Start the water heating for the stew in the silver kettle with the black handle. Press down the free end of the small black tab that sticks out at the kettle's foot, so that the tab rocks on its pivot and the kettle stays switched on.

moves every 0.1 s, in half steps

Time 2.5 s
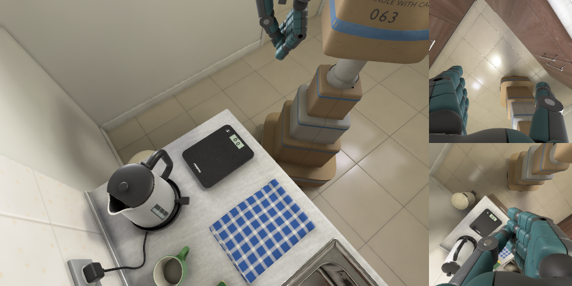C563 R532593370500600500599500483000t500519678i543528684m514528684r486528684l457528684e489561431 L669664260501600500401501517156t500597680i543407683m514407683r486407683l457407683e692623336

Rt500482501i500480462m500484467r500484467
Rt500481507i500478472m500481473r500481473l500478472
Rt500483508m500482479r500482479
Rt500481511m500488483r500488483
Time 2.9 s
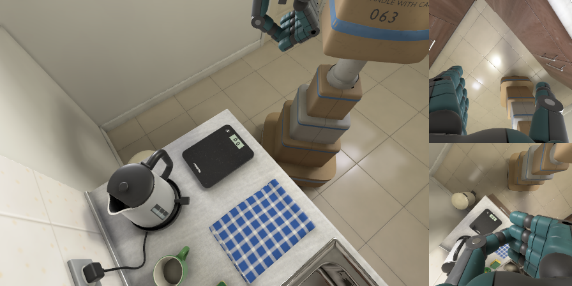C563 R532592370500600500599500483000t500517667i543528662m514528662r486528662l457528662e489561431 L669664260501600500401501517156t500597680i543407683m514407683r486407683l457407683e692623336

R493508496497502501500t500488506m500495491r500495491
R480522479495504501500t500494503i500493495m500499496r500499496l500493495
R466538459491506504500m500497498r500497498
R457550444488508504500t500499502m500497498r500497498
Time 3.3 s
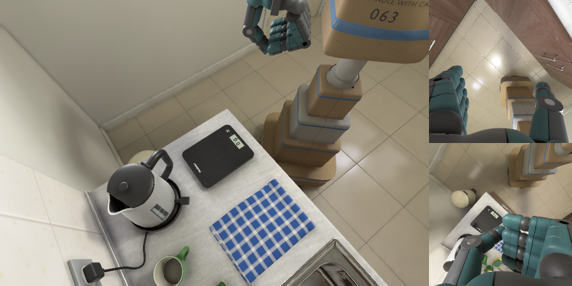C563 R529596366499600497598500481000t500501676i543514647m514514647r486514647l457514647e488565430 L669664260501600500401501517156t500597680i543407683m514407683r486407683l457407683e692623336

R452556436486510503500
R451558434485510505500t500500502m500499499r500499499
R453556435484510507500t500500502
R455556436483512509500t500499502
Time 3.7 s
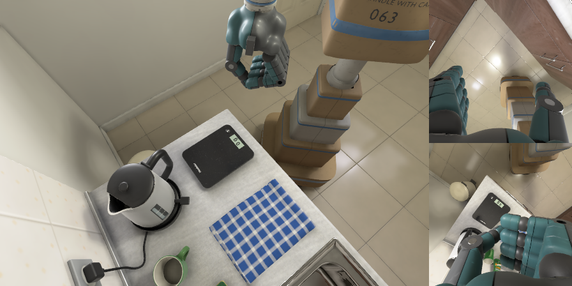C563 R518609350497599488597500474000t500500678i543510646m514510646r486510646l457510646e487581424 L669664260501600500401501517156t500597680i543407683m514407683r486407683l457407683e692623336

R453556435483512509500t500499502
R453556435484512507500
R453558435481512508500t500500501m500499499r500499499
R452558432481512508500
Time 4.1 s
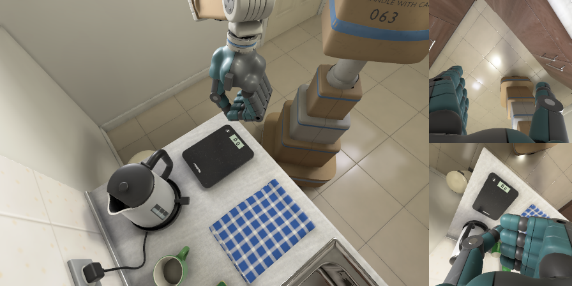C563 R507621334492597478594500465000t500499680i543510646m514510646r486510646l457510646e490598418 L669664260501600500401501517156t500597680i543407683m514407683r486407683l457407683e692623336

R452558432481512508500
R454556433480512509500
R456556434479514508500
R454556433479514508500
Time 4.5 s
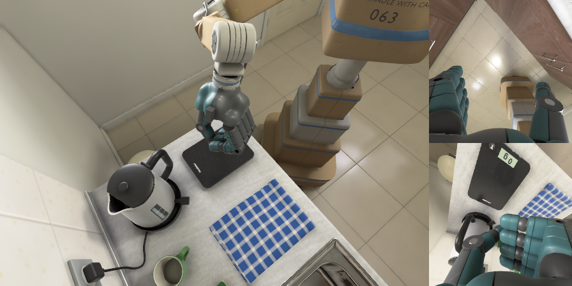C563 R495636316484592465589498455000t500499680i543509645m514509645r486509645l457509645e496612414 L669664260501600500401501517156t500597680i543407683m514407683r486407683l457407683e692623336

R454558433478516510500
R455558431475516511500
R458554433475516511500
R462548440476516509500
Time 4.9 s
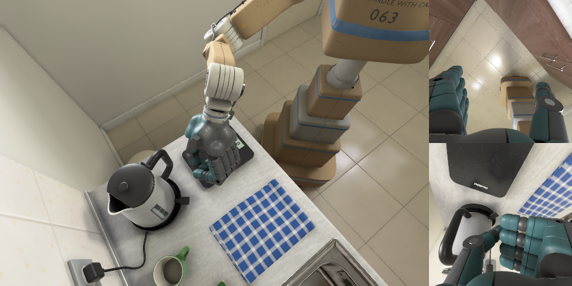C563 R485649301474585454584495445000t500499680i543509645m514509645r486509645l457509645e504625409 L669664260501600500401501517156t500597680i543407683m514407683r486407683l457407683e692623336

R468540448479514508500
R474532459481512508500
R485518475485508505500
R496504491
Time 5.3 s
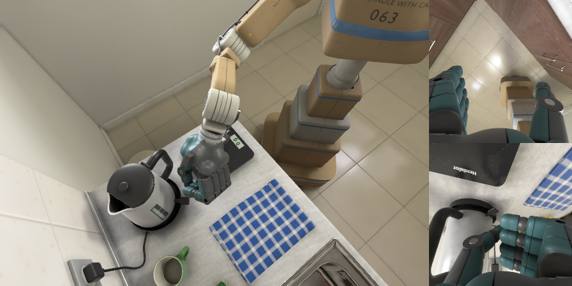C563 R478657291467578446578491439000t500499680i543509645m514509645r486509645l457509645e510631406 L669664260501600500401501517156t500597680i543407683m514407683r486407683l457407683e692623336

R503496499496500502500
hold
hold
R495502501
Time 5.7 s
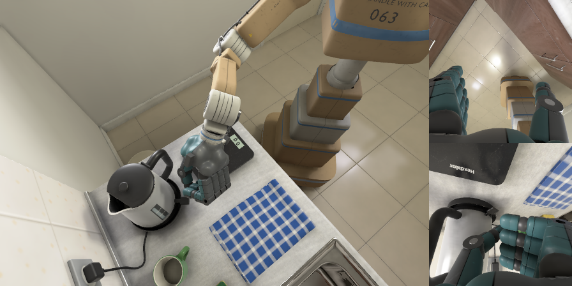C563 R478657291466577445579491439000t500499680i543509645m514509645r486509645l457509645e510632406 L669664260501600500401501517156t500597680i543407683m514407683r486407683l457407683e692623336

R484512504
R478522506
R478530506
R484530504
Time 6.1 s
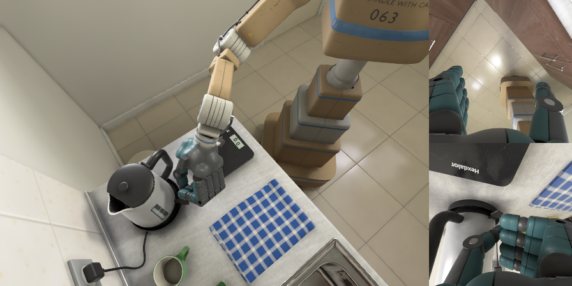C563 R474662291466577445579491439000t500499680i543509645m514509645r486509645l457509645e510632407 L669664260501600500401501517156t500597680i543407683m514407683r486407683l457407683e692623336

R492524505
R501518503
R503518502
R503516502
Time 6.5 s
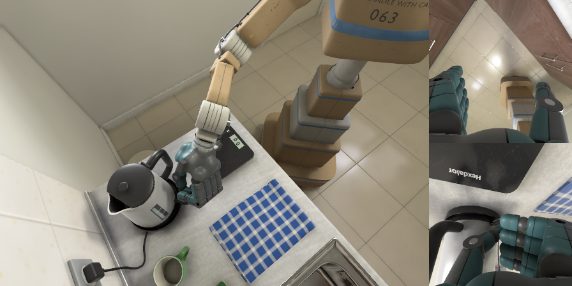C563 R472668291466577445579491439000t500499680i543509645m514509645r486509645l457509645e511634408 L669664260501600500401501517156t500597680i543407683m514407683r486407683l457407683e692623336

R502514504
R502510504
R502508504
R502510504
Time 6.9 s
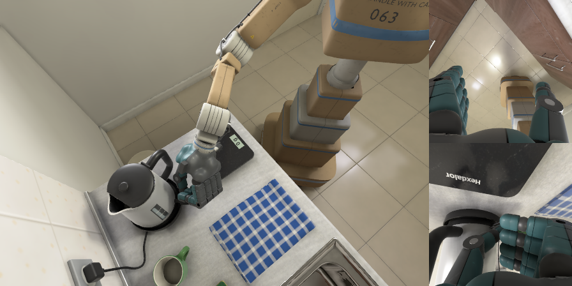C563 R472670291466576445579491439000t500500680i543509645m514509645r486509645l457509645e512635408 L669664260501600500401501517156t500597680i543407683m514407683r486407683l457407683e692623336

Rt500500501
hold
hold
hold
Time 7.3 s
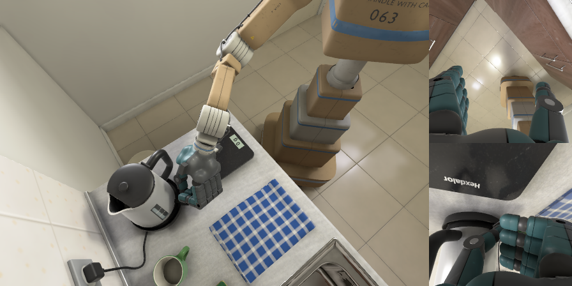C563 R472672291466577445579491439000t500500681i543509645m514509645r486509645l457509645e513635408 L669664259501600500401501517156t500597680i543407683m514407683r486407683l457407683e692623336

hold
hold
R502492504
R502490504
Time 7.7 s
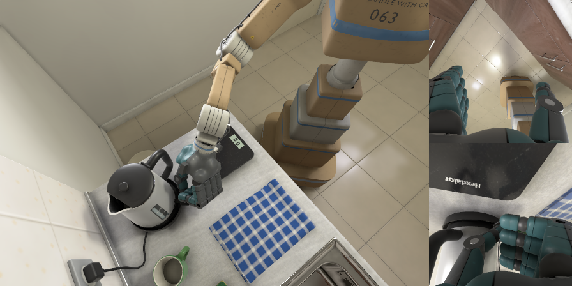C563 R472672291466577445579491439000t500500681i543509645m514509645r486509645l457509645e513635408 L669664260501600500401501517156t500597680i543407683m514407683r486407683l457407683e692623336

hold
R503494502
hold
hold
R502482504
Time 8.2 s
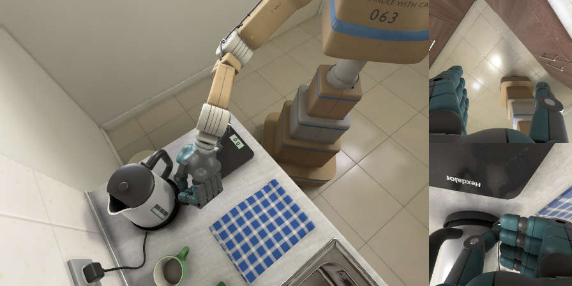C563 R473671291466577445579491439000t500500681i543509645m514509645r486509645l457509645e512635408 L669664260501600500401501517156t500597680i543407683m514407683r486407683l457407683e692623336

R503468502
R510456499
R521452496
R539444486
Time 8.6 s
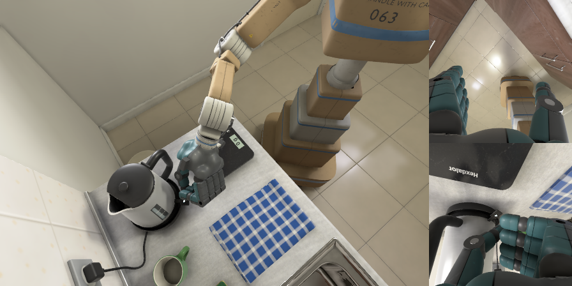C563 R475662290466576445579491439000t500500681i543509645m514509645r486509645l457509645e511633408 L669664260501600500401501517156t500597680i543407683m514407683r486407683l457407683e692623336

R556440480
R568442476
R571448475
R562460479
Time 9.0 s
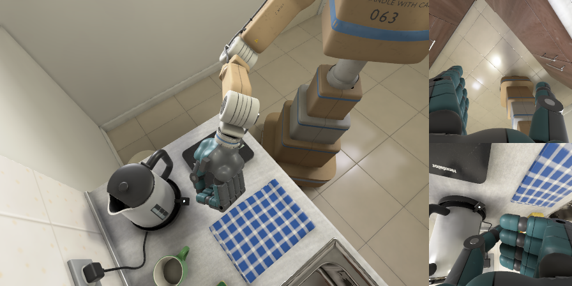C563 R490651285466576445579491439000t500500681i543509645m514509645r486509645l457509645e515634400 L669664260501600500401501517156t500597680i543407683m514407683r486407683l457407683e692623336

R546470486
R526482495
R509492501
hold
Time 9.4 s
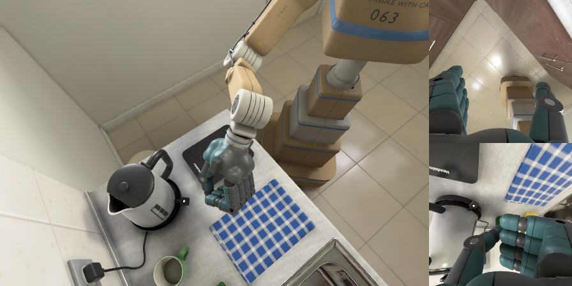C563 R494648284466577445578491439000t500500681i543509645m514509645r486509645l457509645e518634396 L669664260501600500401501517156t500597680i543407683m514407683r486407683l457407683e692623336

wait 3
R503496502
hold
R502496501
hold
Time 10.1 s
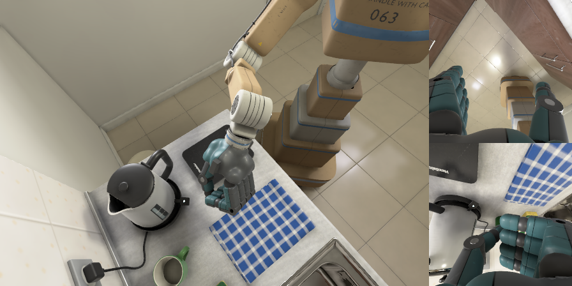C563 R494649283466577445578491439000t500500681i543509645m514509645r486509645l457509645e518634395 L669664260501600500401501517156t500597680i543407683m514407683r486407683l457407683e692623336

R503496502
hold
hold
hold
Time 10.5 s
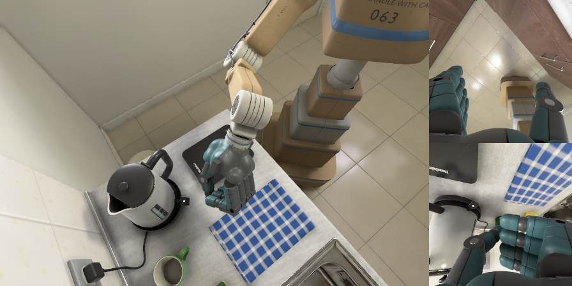C563 R494649283466577445578491439000t500500681i543509645m514509645r486509645l457509645e519634395 L669664260501600500401501517156t500597680i543407683m514407683r486407683l457407683e692623336

hold
hold
hold
hold
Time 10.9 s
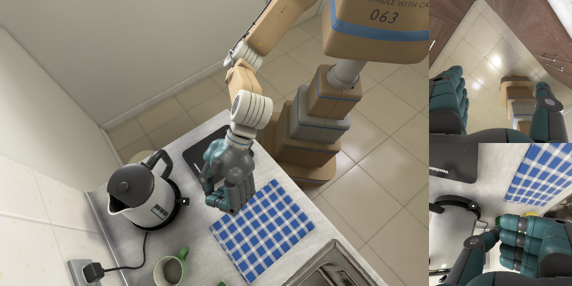C563 R494649283466577445578491439000t500500681i543509645m514509645r486509645l457509645e519634395 L669664260501600500401501517156t500597680i543407683m514407683r486407683l457407683e692623336

done
